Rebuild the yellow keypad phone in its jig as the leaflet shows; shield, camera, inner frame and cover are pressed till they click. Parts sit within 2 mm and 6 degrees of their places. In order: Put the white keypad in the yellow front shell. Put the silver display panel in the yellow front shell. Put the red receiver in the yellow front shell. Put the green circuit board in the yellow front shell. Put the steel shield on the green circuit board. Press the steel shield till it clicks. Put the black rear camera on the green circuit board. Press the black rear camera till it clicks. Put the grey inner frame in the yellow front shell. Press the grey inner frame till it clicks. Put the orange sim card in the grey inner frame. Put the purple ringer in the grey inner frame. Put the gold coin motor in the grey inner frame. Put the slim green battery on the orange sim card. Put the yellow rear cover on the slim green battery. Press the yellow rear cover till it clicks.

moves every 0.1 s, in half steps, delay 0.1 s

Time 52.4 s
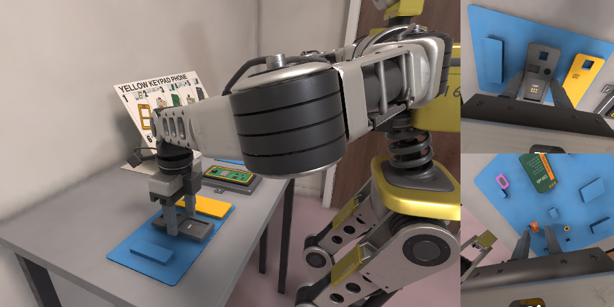C523 R537584467500600499429500570030e580521525 L476586363500600500543500590055e514514304

L520452545
L537466578e468486536
L545482600
L547492604
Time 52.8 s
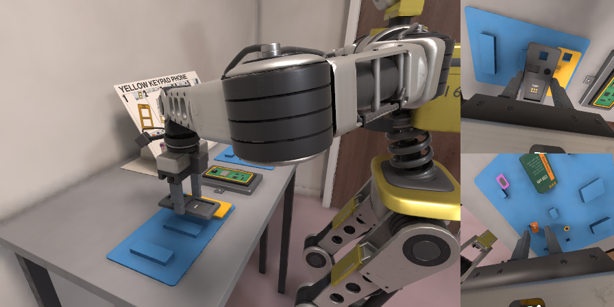C523 R537584467500600499429500570030e580521525 L480578372500600500543500590055e511512308

L546498606
L546500606
L547502607
L547504604
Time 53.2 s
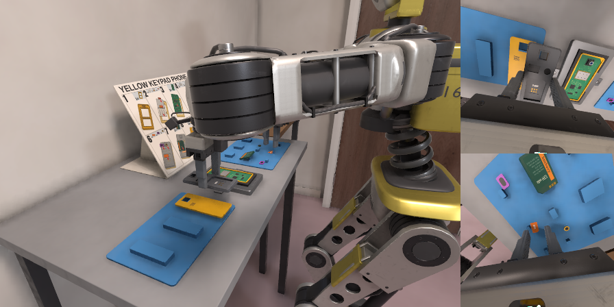C523 R537584467500600499429500570030e580521525 L491577397500600500543500590055e500513329

L543510594
L535516577e485506573
L519524546
L506528518
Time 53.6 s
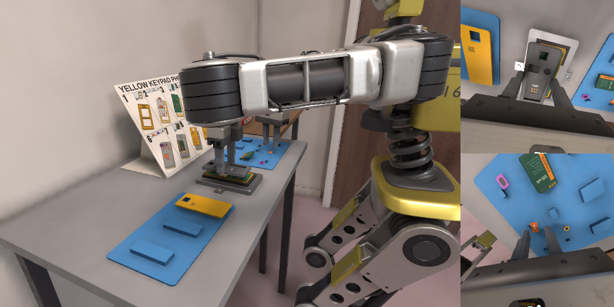C523 R537584467500600499429500570030e580520525 L500580416500600500543500590055e496515345

L502520501
L500506500
hold
hold
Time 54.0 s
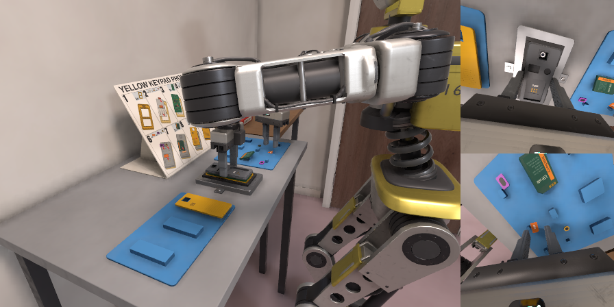C523 R537584467500600499429500570030e580520525 L500583417500600500543500590055e497516345

L500504500
L501508498
L501508498
hold
hold
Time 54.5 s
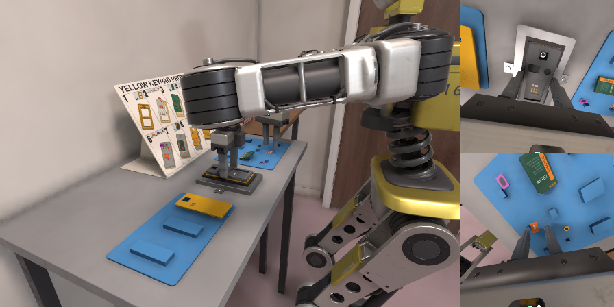C523 R537584467500600499429500570030e580520525 L500584416500600500543500590055e497517345

hold
L500500500500498500510
L500500500500498500506
hold
